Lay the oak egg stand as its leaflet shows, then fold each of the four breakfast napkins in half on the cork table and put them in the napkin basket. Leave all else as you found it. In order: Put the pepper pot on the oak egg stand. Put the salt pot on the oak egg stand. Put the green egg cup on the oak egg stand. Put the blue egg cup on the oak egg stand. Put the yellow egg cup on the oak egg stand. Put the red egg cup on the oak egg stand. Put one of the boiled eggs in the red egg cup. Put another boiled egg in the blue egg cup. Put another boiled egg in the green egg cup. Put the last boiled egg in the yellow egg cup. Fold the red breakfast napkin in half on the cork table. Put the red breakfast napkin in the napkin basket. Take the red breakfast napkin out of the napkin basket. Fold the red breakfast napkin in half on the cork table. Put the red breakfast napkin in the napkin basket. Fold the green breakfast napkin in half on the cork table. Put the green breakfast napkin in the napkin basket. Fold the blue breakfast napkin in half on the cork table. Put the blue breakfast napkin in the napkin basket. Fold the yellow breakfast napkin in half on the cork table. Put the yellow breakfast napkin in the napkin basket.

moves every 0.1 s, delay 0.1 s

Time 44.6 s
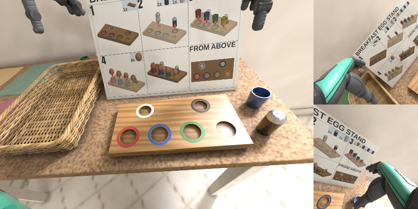C548 R540520321500600500532500595096t515488623i521606624m504606625r487607622l472604602e594502248 L443514334499600500468500405096t515512623i521394624m504394625r487393622l472396602e380517273 E519528

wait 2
Ri501500500r500489501l500498501
Ri502500500m501500500r500458494l502476507
Rm502500500r502437467l506446496
Rm502500500r503449447l507439468
Ri501500500r502476456l505461455
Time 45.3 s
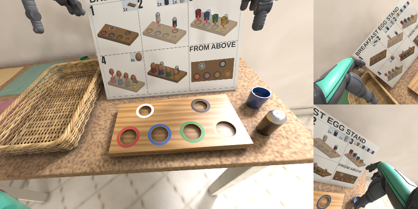C548 R540520321500600500532500595096t515488623i522605624m504606625r487578620l473590608e594502248 L443514334499600500468500405096t515512623i521394624m504394625r487393622l472396602e380517273 E519528

Rl501489465
Rr500500496l500501483
Ri500498501r500501495
R501502496500501500500t500506501i500491501m500494500r500501496l501500497
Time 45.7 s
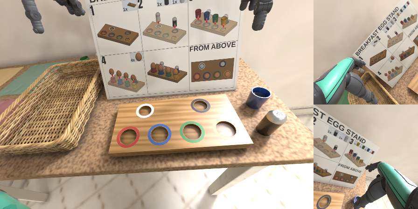C548 R540520321500600500532500595096t515488623i524605624m506606625r490539570l478539563e594502248 L443514334499600500468500405096t515512623i521394624m504394625r487393622l472396602e380517273 E519528

R504506490500502500500t500511501i500486501m500488500
R507510482500504500500t500511501i500488500m500488500
R509513476500506500500t500512500i500490500m500488500 L500499499
R511517471500507500500t500507500i500496500m500490500
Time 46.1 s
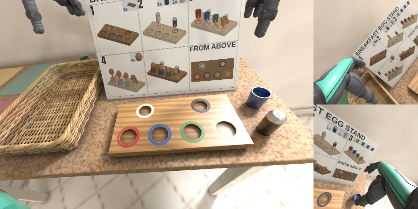C548 R541521318500600500534500594085t515496624i524593626m506598625r490540566l479539560e597503245 L443514334499600500468500405096t515512623i521394624m504394625r487393622l472396602e380518273 E519528

R513520466499508500500t500506500i500496500m500495500
R514521464499509500500i500501500m501500500
R514521463499510500500t500509500i500496500m500498500r500500499l500500499
R513524465499510500500t500502500i500499500l500500499
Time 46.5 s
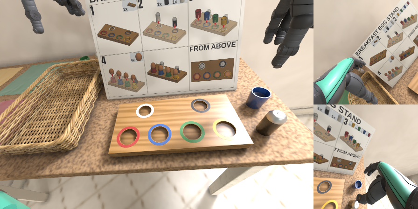C548 R547531303500600501546499589067t515506624i523587626m506588625r490540566l479539560e605507237 L443514334499600500468500405096t515512623i521394624m504394625r487393622l472396602e380518273 E519528

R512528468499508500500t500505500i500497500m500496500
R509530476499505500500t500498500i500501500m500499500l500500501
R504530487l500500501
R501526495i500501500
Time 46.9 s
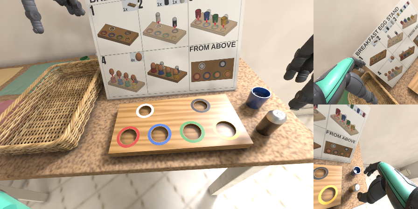C548 R551542290500600501556499583059t515510624i523585626m506585625r490540566l479539559e611512229 L443514334499600500468500405096t515512623i521394624m504394625r487393622l472396602e380518273 E519528

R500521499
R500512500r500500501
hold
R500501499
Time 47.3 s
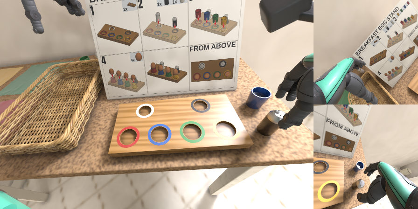C548 R552551289500600500556500583062t515508624i524586626m506585625r490540566l478539560e612516228 L443514334499600500468500405096t515512623i521394624m504394625r487393622l472396602e380518273 E519528

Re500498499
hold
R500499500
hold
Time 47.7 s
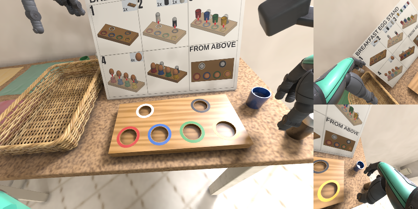C548 R552552289500600500556500583062t515508624i524586626m506585625r490540566l478539560e612516228 L443514334499600500468500405096t515512623i521394624m504394625r487393622l472396602e380518273 E519528

hold
R504497499500499500500
R508495498500498500500
R512493498500496500500
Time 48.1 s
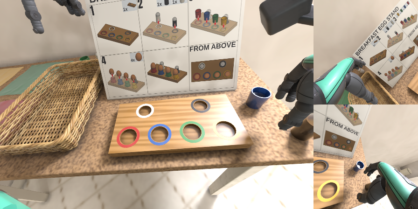C548 R552551289500600500556500583062t515508624i524586626m506585625r490540566l478539560e613516227 L443514334499600500468500405096t515512623i521394624m504394625r487393622l472396602e380518273 E519528

R515493497500495500500
R520496496500494500500
R522499496500493500500
R520503497500494500500
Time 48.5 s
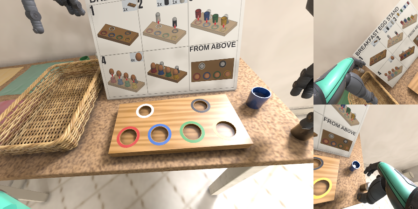C548 R559549288500600500550500587062t515508624i524586626m506585625r490540566l478539560e616518218 L443514334499600500468500405096t515512623i521394624m504394625r487393622l472396602e380518273 E519528

R517507497500495500500
R512507498500496500500
R508504499500497500500
R504502499
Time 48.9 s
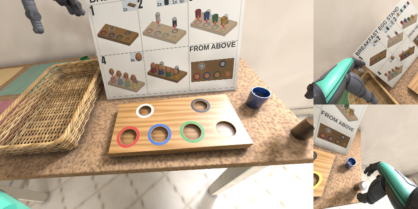C548 R566551286500600500542500591062t515508624i524586626m506585625r490540566l478539560e618522208 L443514334499600500468500405096t515512623i521394624m504394625r487393622l472396602e380518273 E519528

hold
hold
hold
R500500500500498500500
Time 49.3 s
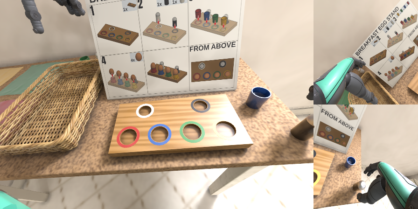C548 R567552286500600500541500591062t515508624i524586626m506585625r490540566l478539560e619523207 L443514334499600500468500405096t515512623i521394624m504394625r487393622l472396602e380518273 E519528

R501501499500495500500
R502502499501492500500
R502502499501490500500
R502503499500488500500
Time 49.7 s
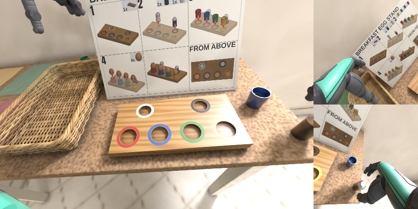C548 R568553286500600500533500594062t515508624i523586626m506585625r490540566l478539560e619523204 L443514334499600500468500405096t515512623i521394624m504394625r487393622l472396602e380518273 E519528

R503504498500487500500
R502506498500486501500
R502508499500486501500
R501511499500488500500
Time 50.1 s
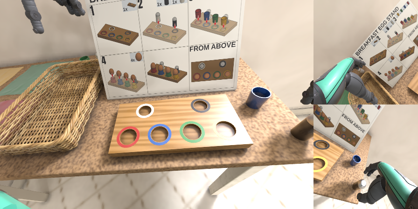C548 R569555285500600500513500599062t515508624i523586626m506585625r490540566l478539560e619526198 L443514334499600500468500405096t515512623i521394624m504394625r487393622l472396602e380518273 E519528

R501513499501490500500
R500512500501491500500
R500510500500493500500
R500507500500495500500
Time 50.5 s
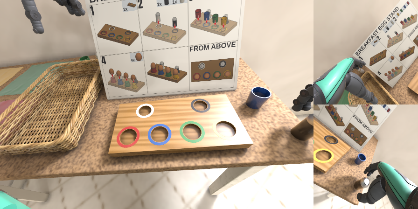C548 R569560285500600500500500600062t515508624i523586626m506585625r490540566l478539560e619528193 L443514334499600500468500405096t515512623i521394624m504394625r487393622l472396602e380518273 E519528

R500505500500496500500
hold
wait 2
Rt500505500i500496500m500495500
hold
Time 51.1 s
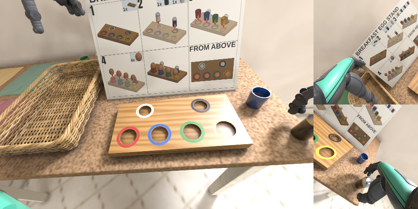C548 R569562285500600500494500600062t515508624i523586626m506585625r490540566l478539560e619528192 L443514334499600500468500405096t515512623i521394624m504394625r487393622l472396602e380518273 E519528

Rt500505500i500496500m500495500
Rt500504500i500495500m500495500
Rt500504500i500495500m500495500
Rt500504500i500495500m500495500
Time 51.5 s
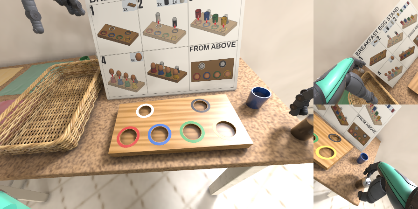C548 R569562285500600500494500600051t515514624i523581626m506579625r490540566l478539560e619528192 L443514334499600500468500405096t515512623i521394624m504394625r487393622l472396602e380518273 E519528

Rt500504500i500494500m500495500
Rt500504500i500494500m500495500
Rt500504500i500494500m500495500
Rt500504500i500494500m500495500
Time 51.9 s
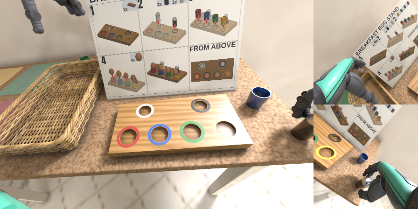C548 R569562285500600500494500600041t515518624i523574626m506574625r490540566l478539560e619528192 L443514334499600500468500405096t515512623i521394624m504394625r487393622l472396602e380518273 E519528

Rt500504500i500494500m500495500
Rt500504500i500494500m500495500
Rt500505500i500494500m500495500
Rt500505500m500501500
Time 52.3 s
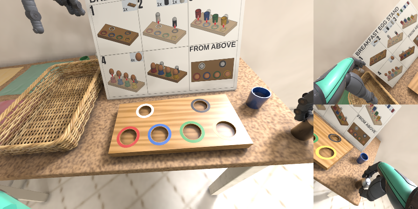C548 R569562285500600500494500600029t515523624i524566626m506567626r490540566l478539560e619528192 L443514334499600500468500405096t515512623i521394624m504394625r487393622l472396602e380518273 E519528

Rt500505499i500497499m500498499r500500499l501500499
Rt501510498i499495498m500495498r500500497l501500497
Rm500494498
Rt501509498r500500497l501500497
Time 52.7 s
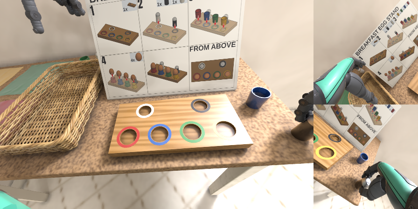C548 R569562285500600500494500600026t515524625i524565626m506566625r490540565l479539559e619528192 L443514334499600500468500405096t515512623i521394624m504394625r487393622l472396602e380518273 E519528

Rt501511497i499493498m500494498r500500497l501500497
hold
Rr500500497l500500498
Rt501511498r500500497l500500498
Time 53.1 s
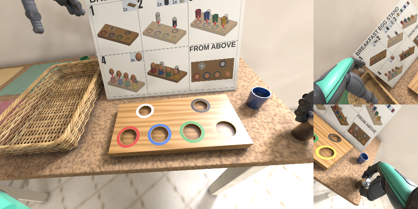C548 R569562285500600500494500600025t515525624i524564625m506566625r490540562l479539556e619528192 L443514334499600500468500405096t515512623i521394624m504394625r487393622l472396602e380518273 E519528

hold
Rr500501498l500501498
hold
R500496499
R500490499r500501499l500501499
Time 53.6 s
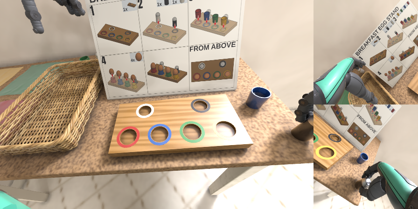C548 R569562285500600500494500600025t515524624i524564625m506565625r490540558l479540552e619528192 L443514334499600500468500405096t515512623i521394624m504394625r487393622l472396602e380518273 E519528

R499482500
R498474501
R491473504r499501499l500501499
R480477509500499500500t501513497m500494498e501487527
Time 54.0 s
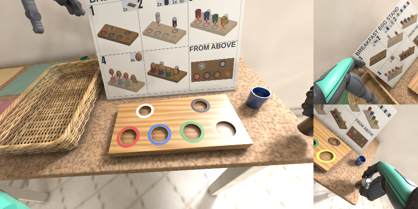C548 R569555285500600500494500600025t515524624i524564625m506565625r490541557l478541552e619527194 L443514334499600500468500405096t515512623i521394624m504394625r487393622l472396602e380518273 E519528

R471485513500498500500t501514497i499493498m500493498r500501499e498485535
R466493515500498500500t502516496i499492498m500492497r500502499
R464499516
R463500516500498500500
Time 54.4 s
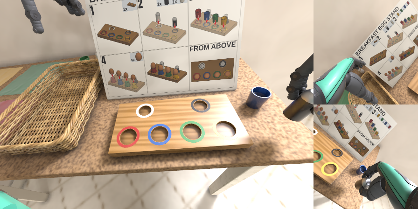C548 R557548291500600500492500600025t515524624i524564625m507565625r490542556l478542551e618522208 L443513334499600500468500405096t515512623i521394624m504394625r487393622l472396602e380517273 E519528

R464500515500498500500
R464499515500498501500
R463499516501498501500e483488536
R463500516501498500500
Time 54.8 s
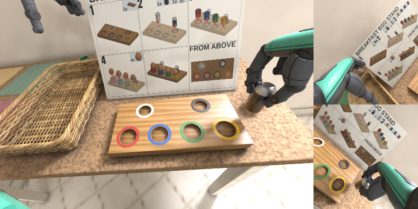C548 R542548298500600499489501599025t516525624i524564626m507565625r490543556l478542551e613518226 L443513334499600500468500405096t515512623i521394624m504394625r487393622l472396602e380517273 E519528

R464499516501498500500
R464500515500498500500
R468503513500498500500
R476509510
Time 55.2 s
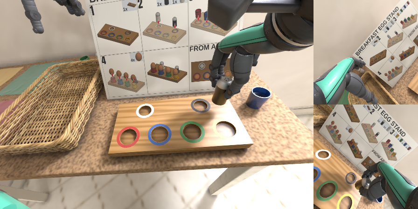C548 R526548305500600500486500599025t516525624i524564626m507565625r490543556l478542551e604514241 L443514334499600500468500405096t515512623i521394624m504394625r487393622l472396602e380517273 E519528

R485513506
R494514502
R499510500
hold
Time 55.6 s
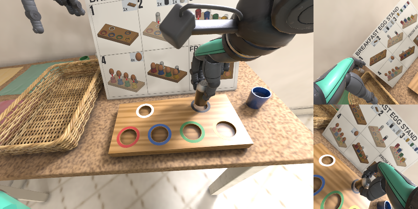C548 R519553308500600500485501599025t516525624i524564626m507565625r490543556l478542551e600515248 L443514334499600500468500405096t515512623i521394624m504394625r487393622l472396602e380517273 E519528

hold
hold
R500500500
hold
R500501500
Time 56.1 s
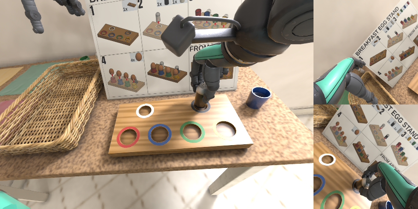C548 R519555308500600500485500599025t516525624i524564626m507565625r490543556l478542551e600515248 L443514334499600500468500405096t515512623i521394624m504394625r487393622l472396602e380517273 E519528

R500501500
R500503499
R501504499
R501505500
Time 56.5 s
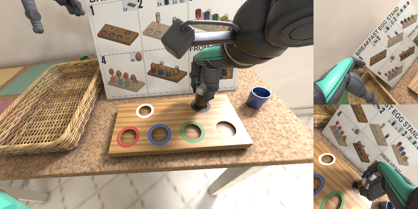C548 R519556308500600500485500599025t516525624i524564626m507565625r490543556l478542551e600516248 L443514334499600500468500405096t515512623i521394624m504394625r487393622l472396602e380517273 E519528

R500506500
R499506499
R500505499
R500504499
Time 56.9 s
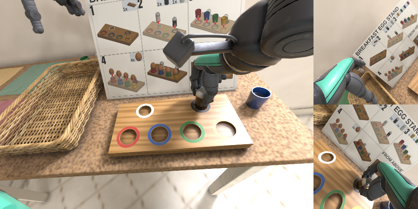C548 R519558308500600500485500599025t516525624i524564626m507565625r490543556l478542551e600517248 L443514334499600500468500405096t515512623i521394624m504394625r487393622l472396602e380517273 E519528

R500505499
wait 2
R500503500t501511497i499494498m499494498
R500500500t500504499i500498499m500498499
R500500499t500499500i500501500m500501500
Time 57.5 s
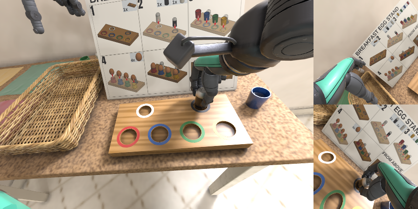C548 R519558309500600500485500599025t516525624i524564625m507565625r490543556l478542551e600517248 L443514334499600500468500405096t515512623i521394624m504394625r487393622l472396602e380518274 E519528

Rt500499500i500502500
Rt500498500i500502500m500502500
Rt500498500i500502500m500502500
Rt500495500i500507500m500507500r500499501l500499501
Rt500490500i500513500m500512500r500499502
